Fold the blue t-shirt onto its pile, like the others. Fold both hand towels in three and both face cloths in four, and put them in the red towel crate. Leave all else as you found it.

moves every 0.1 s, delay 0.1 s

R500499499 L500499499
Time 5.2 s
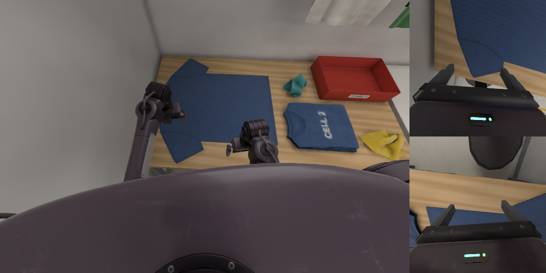C565 R540669307500600500401500486110e563616219 L462662338500600500599500513110e449619249 E492565

E490494
E465481
E432462
E402446
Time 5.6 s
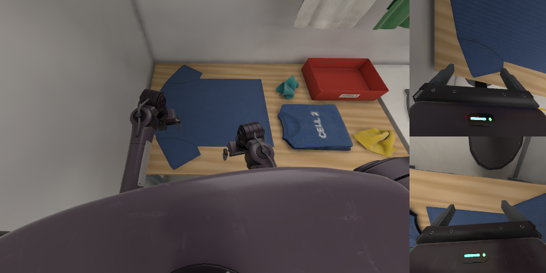C563 R534670309500600500402500478110e564617223 L454662334500600500598500522110e448620244 E487563

E385436
E385436
E402445
E434463
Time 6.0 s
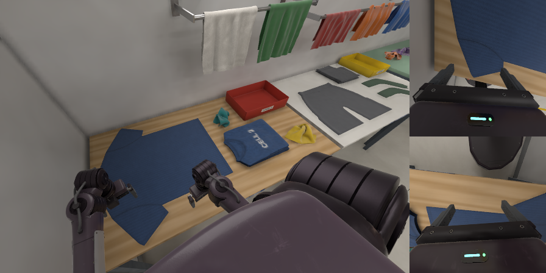C548 R496675312500600500423500436110e562622250 L413667297500600500577500564110e449625215 E460548

hold
hold
hold
hold
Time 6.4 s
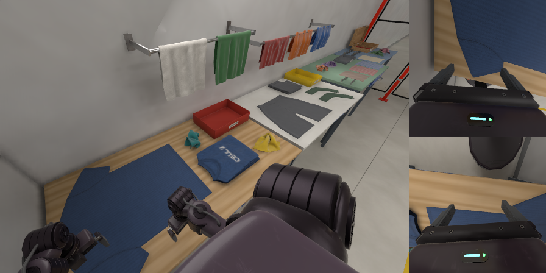C542 R482677309500600500435500424110e557624259 L403669280500600500565500576110e452627205 E450542

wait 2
E501500
E512504
E537512
E570522
E601532
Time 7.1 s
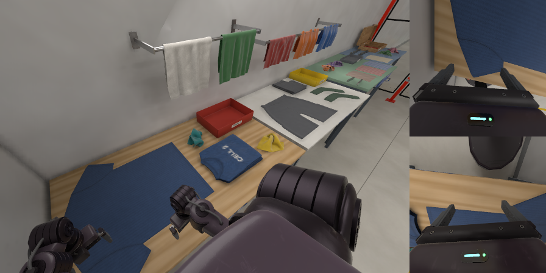C543 R486676310500600500431500427110e559623256 L406669285500600500569500573110e451626208 E453543

E622539
E628541
E619538
E594530
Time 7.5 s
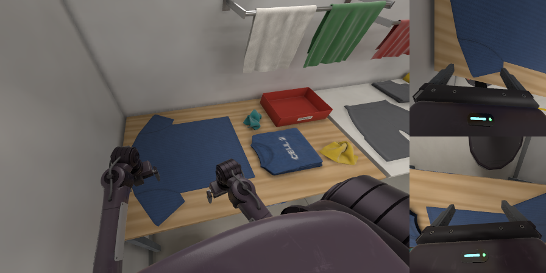C552 R525673309500600500405500467110e565620228 L443666325500600500595500533110e447623235 E481552

E559519
hold
hold
hold
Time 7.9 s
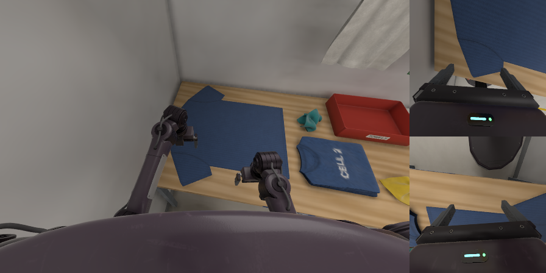C558 R549671299500600500400500500110e561618209 L476664340500600500600500501110e451621254 E499558

hold
hold
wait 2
B500493491
B499480476
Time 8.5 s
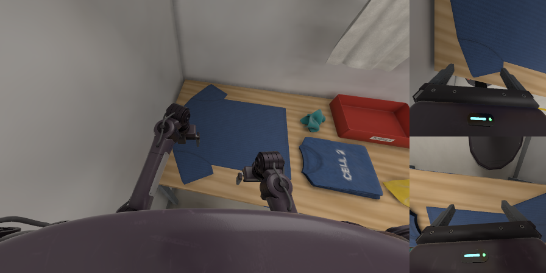C558 R550671298500600500400500501110e560618208 L477664340500600500600500499110e451621254 E500558

B498466461
B497458452
B497457450
B497463457
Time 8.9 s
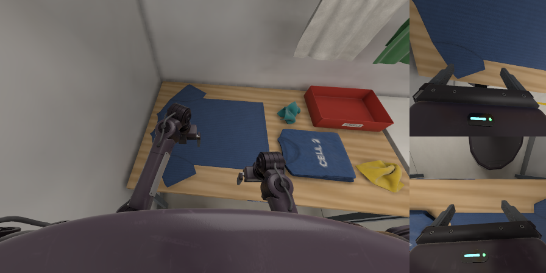C558 R551671298500600500400500501110e558618209 L479664340500600500600500499110e449621253 E500558

B498475471
B499490488
hold
L493501500
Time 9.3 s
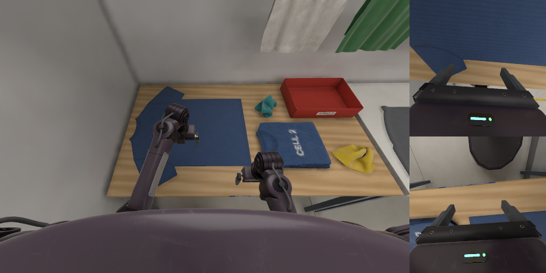C558 R548671298499600500400499501110e558618208 L475664340499600500600501499110e448621254 E500558

hold
hold
R505501498
hold
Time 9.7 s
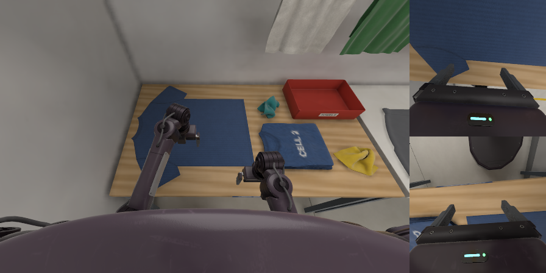C558 R550671298500600500400500501110e561618208 L478664340500600500600500499110e452621254 E500558

hold
hold
hold
hold
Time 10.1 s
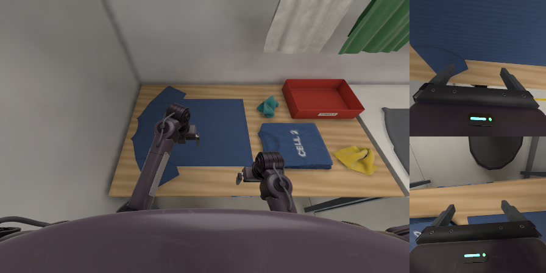C558 R550671298500600500400500501110e560618208 L477664340500600500600500499110e451621254 E500558

hold
hold
hold
hold
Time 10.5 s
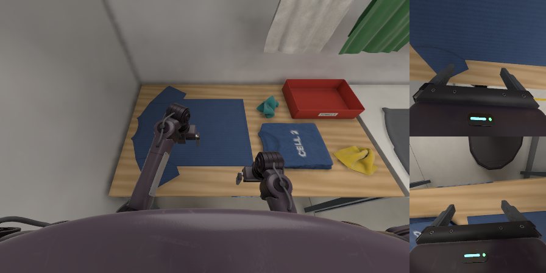C558 R550671298500600500400500501110e560618208 L477664340500600500600500499110e451621254 E500558

hold
R500501499 L500501499
R500507499e500509501 L500507499e501508501
R500515499e500518501 L500515499e501517501
R499521499e500522501 L500521499e500521501
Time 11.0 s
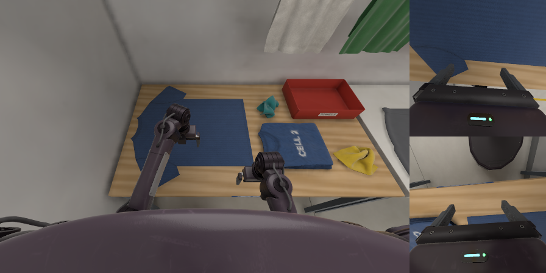C558 R550672298500600500400500501110e560618208 L477664340500600500600500499110e451621254 E500558

R499522499e499521501 L500522499e499520501
R500521499e499520501 L499521499e500520501
R500517499e500521502 L499516499e501520501
R499509499e500515502 L500508499e501513502
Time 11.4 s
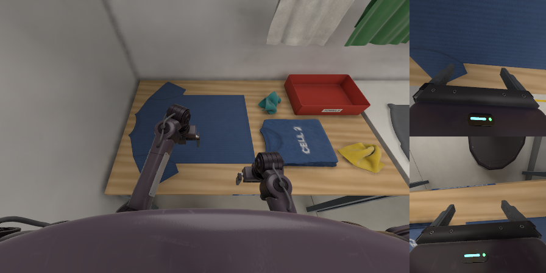C558 R550672298500600500400500501110e560618208 L477665340500600500600500499110e451621254 E500558

hold
R500499499
hold
hold
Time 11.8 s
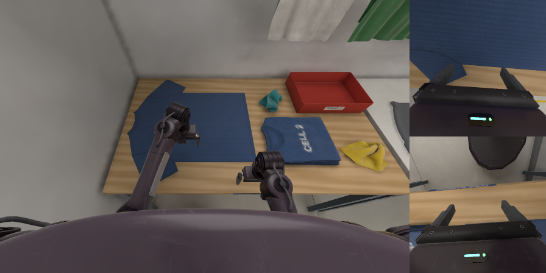C558 R550671298500600500400500501110e560618208 L478663340500600500600500499110e451621254 E500558

R500501503501500500460 L495502496501500500460
R501502508502500500460 L490504492502500500460
R503505514504500500460 L483508486504500500460
R504507520506500500500 L477512482506500500460
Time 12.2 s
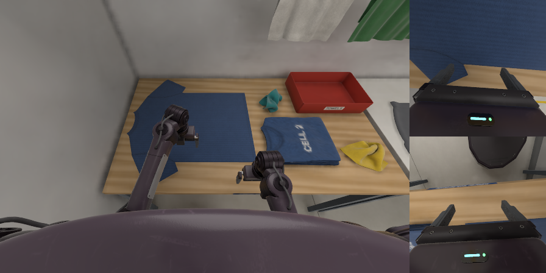C558 R550671300500600501400500501110e560619209 L476664338500600501600500499106e450622252 E500558

R504508523507500500460 L473514479507500500460
R505508525507500500460 L471514478507500500463
R506509526508500500464 L471514478507500500500
R505509526508500500500 L472514478507500500500
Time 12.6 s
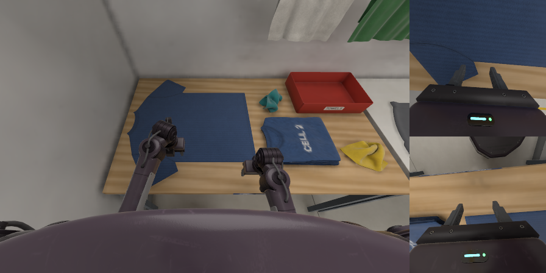C558 R553675310500599511400500501062e558620214 L464670330500599511600500499049e443624237 E500558

R505509526507500500500 L472515478507500500500
R506509526507500500500 L471515478507500500500
R505509526508500500500 L471514478507500500500
R505508526508500500500 L472514478507500500500
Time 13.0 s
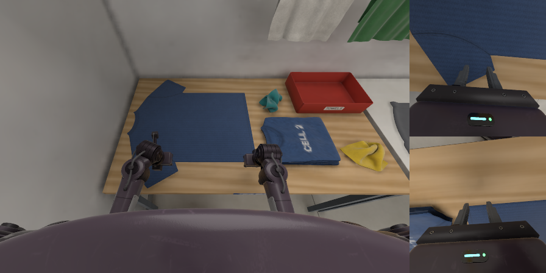C558 R555680322500598521400499501040e556622220 L452677321500598522600500499040e436621220 E500558

R506508524507500500500 L473514479507500500500
R505507522506500499500 L476512481506500500500e488488474
R504505516505500499500 L482508486505500500500e489490482
R503503510504500500500 L488505491e494494489
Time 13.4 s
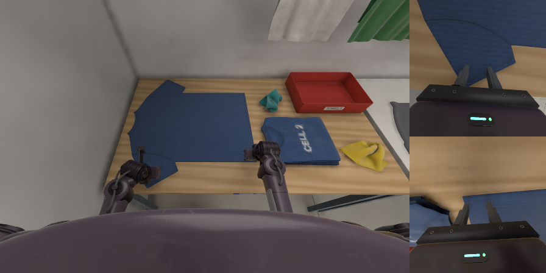C558 R557684334500595531400500500040e555623226 L440683312500595531600500499040e432616207 E500558

L495503495501500500500e499498495
R500500500 Le500499498
hold
hold
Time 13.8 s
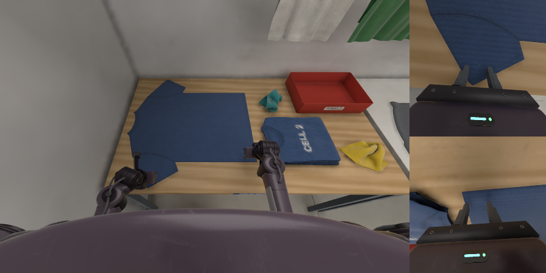C558 R558685337500594534400500501040e555623228 L437685310501594534600500499040e431615203 E500558

hold
hold
L501499499
R501499498
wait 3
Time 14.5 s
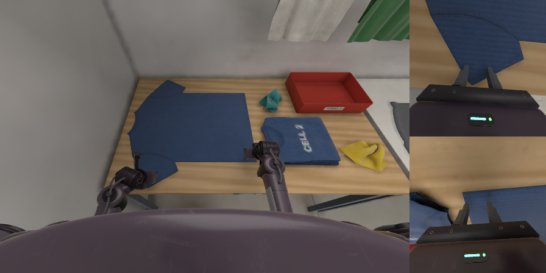C558 R558685336500594534400500500040e555623227 L437685310501594534600500499040e431615204 E500558

R500501499 L500501499
R500503499 L500503499
R500505499 L500505499
R500506499 L500506499
R500506499 L499506499
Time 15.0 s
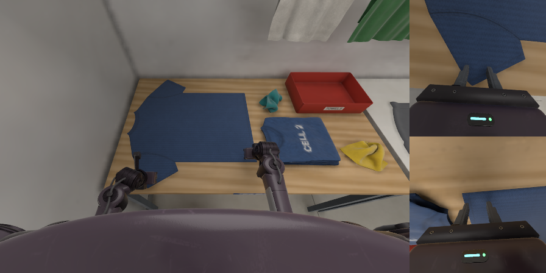C558 R558686336500594534400500500040e555623227 L437686310501594534600500499040e430615204 E500558

R500506499 L499506499
R500505499 L499505499
R500504499 L500504499
hold
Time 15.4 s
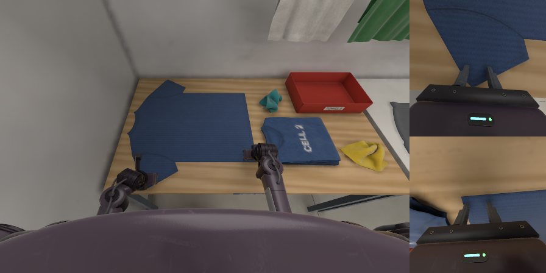C558 R558689336500594534400500500040e555623228 L436689310501594534600500499040e430615204 E500558

R501500499
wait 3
R500501499 L500502499
R500503499 L500503499
hold
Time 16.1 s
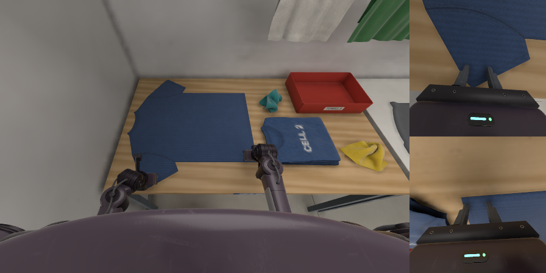C558 R558690336500594534400500500040e555623228 L436690310501594534600500499040e429615205 E500558

hold
R500504499 L500504499
R500505499 L500506499
hold
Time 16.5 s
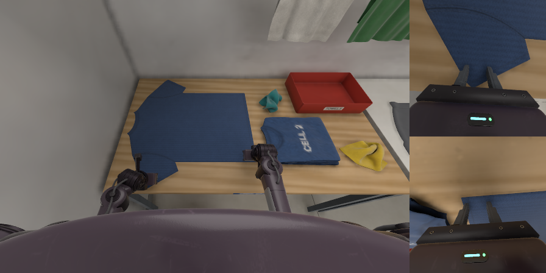C558 R558690337500594535400500501040e555623229 L436690311501594534600500499040e429615205 E500558

hold
R500503499 L500504499
R500502499 L500502499
R500501499
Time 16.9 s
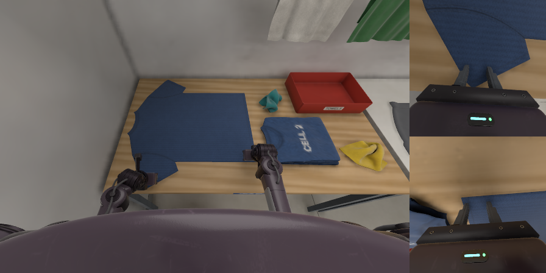C558 R558690337500594535400500501040e555623229 L436690310500594534600500499040e429615205 E500558

hold
hold
R500501499500500500497 L500502499500500500497
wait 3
R500501499500500500497
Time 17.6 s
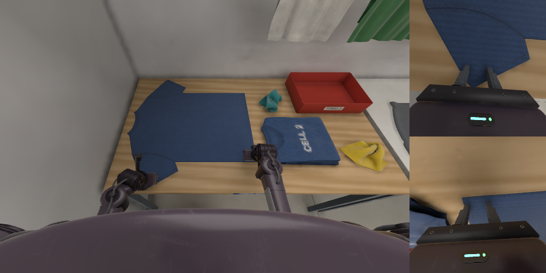C558 R558690337500594535400500501037e555623228 L436690310500594534600500499038e429615205 E500558

L500502499500500500497
R500501499500500500497
L500502499500500500497
R500501499500500500497
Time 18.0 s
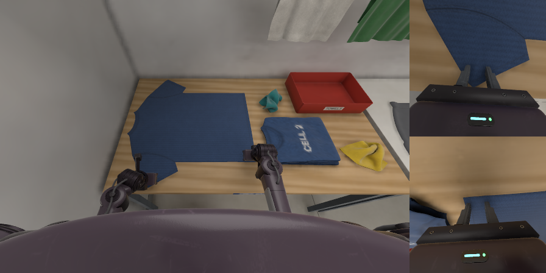C558 R558690336501594535400500501031e555623228 L436690310501594534600500499032e429615205 E500558

L500502499500500500497
R501501499499500500497
L500502499500500500497
R500501499500500500497
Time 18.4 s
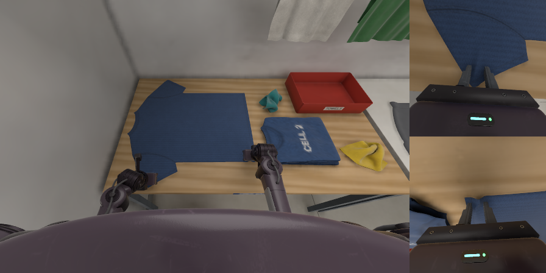C558 R558690336501594534400500501026e555623228 L436690310501594535600500499027e429615205 E500558

L500502498500500501497
R501501499500500500497
L500502498499500500497
R500501499500500501497
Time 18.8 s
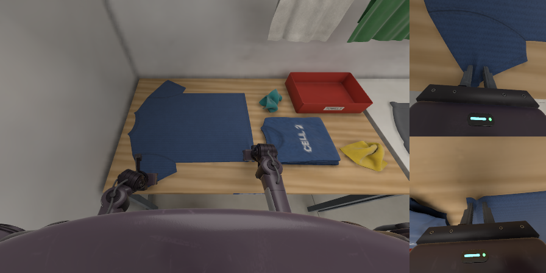C558 R558690336501594534400500501021e555623228 L436690310500594535600500499021e429614205 E500558

L500502499500500500497
R500501499500500500497
L500502498499500500497
R501501499500500500497
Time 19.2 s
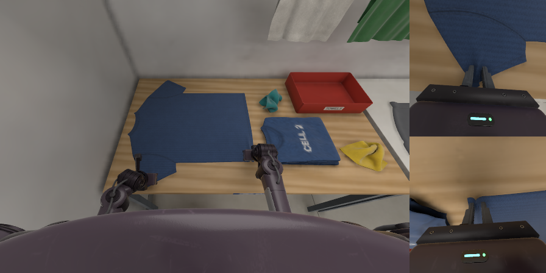C558 R558690336500594535400500501015e554623228 L436690310500594535600500499016e429615205 E500558

L500502499500500500497
R500501499500500500497
L500502498500500500497
R501502499500500500497
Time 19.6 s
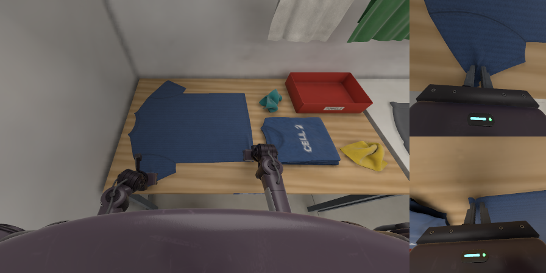C558 R558690336500594535400500501010e554623228 L436690310500594535600500499011e429615205 E500558

L500502499499500500497
hold
L500502499500499500497
hold
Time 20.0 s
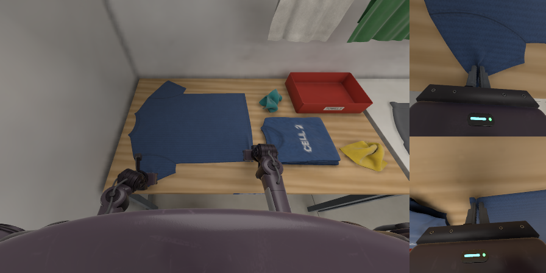C558 R558690337500594535400500500006e554623228 L436690310500594534600500499004e429615205 E500558

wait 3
R500501498499500500490 L500501498
R500499498 L500500498
R501497499 L500497499
R501495498 L500494498
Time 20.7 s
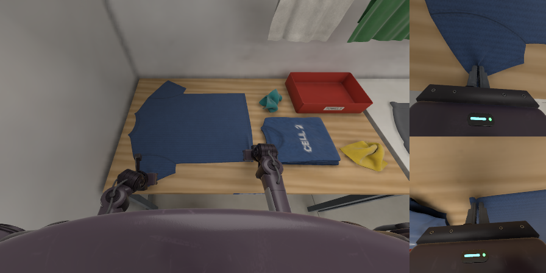C558 R558689336500594534400500500003e554623228 L436689310500594535600500500004e429615204 E500558

R501493498 L500491498
R501492497 L500490497
R502493494 L501491495
R503496491 L501493491499500501500
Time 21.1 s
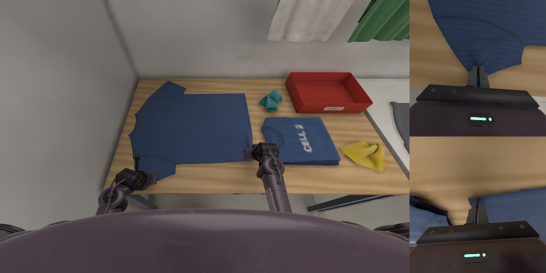C558 R558687336500594534400500501003e554623227 L436686309500594534600500500004e430614203 E500558

R504497486499500500500 L502494486498500500500
R504498481498500500500 L504495482498500500500
R505498477498500500500 L504495478498500500500
R505499474497500500500 L504495476497501500500
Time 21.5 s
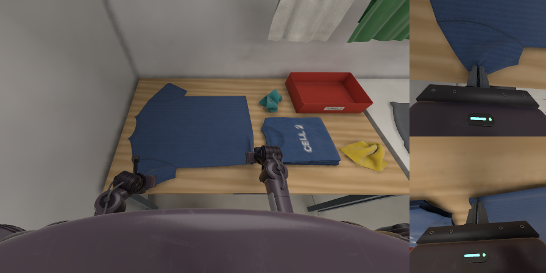C558 R560685330500595533400500501003e554622222 L437684304500595532600500500004e430612199 E500558

R506499472497500499500 L505496474497500500500
R506499473497500499500 L505496474497500500500
R505498474497500500500 L505496475497500500500
R504498475497500500500 L504496476497500500500
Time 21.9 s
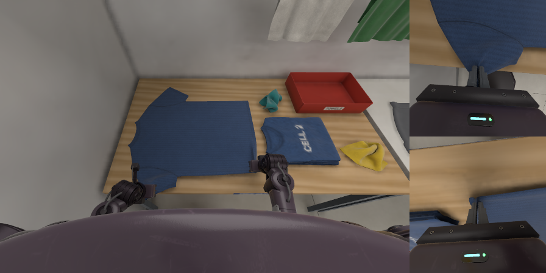C558 R562685318500596528400500501003e553620214 L439682293500596528600500500004e430606191 E500558

R504498476497500500500 L503496477
R504498477497500500500 L503495478498500501500
R503499478498500500500 L503495479497500500500
R503499478498500500500 L503495478497500500500
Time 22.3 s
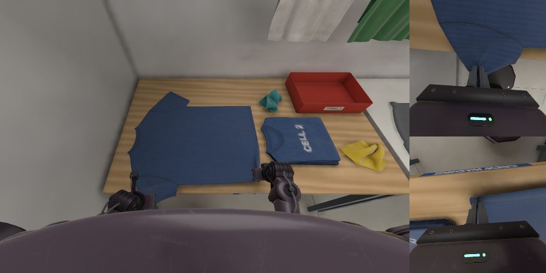C558 R563684308500597524400500501003e550617206 L441680283500597525600500500004e428600185 E500558

R504498478498500500500 L503495478498500500500
R503498478497500500500 L503495478498500500500
R503498479 L502495479498500500500
R503499480498500500500 L502495480498500500500
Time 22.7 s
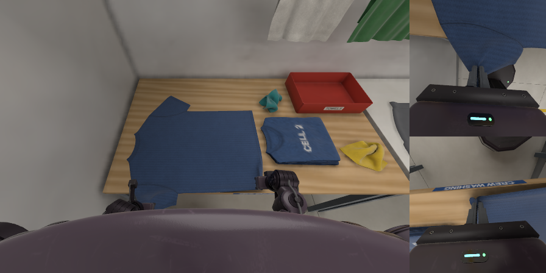C558 R565683299500598521400500501003e548614200 L442678274500598521600500500004e426593179 E500558

R502499483498500500500e498494490 L502497483498500500500
R502499486498500500500e502495491 L502497487498500500500
R502499491 L501498491
R501500494 L501499494
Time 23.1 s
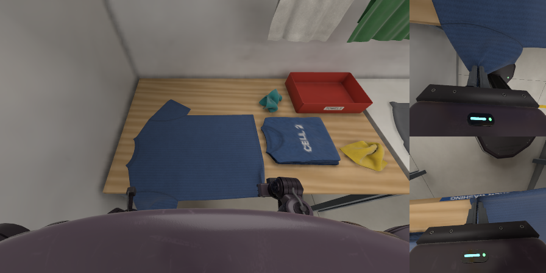C558 R566683291500598518400500501003e547610195 L443676267500598518600500500004e425587176 E500558

hold
hold
hold
hold
hold
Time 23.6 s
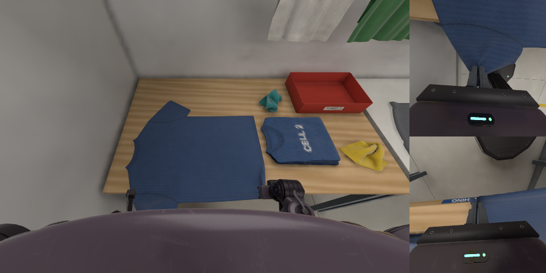C558 R566683290500598518400500501003e546610194 L443676265500598518600500500004e424585175 E500558

R501500501
hold
R500500500
hold
L499499500
hold
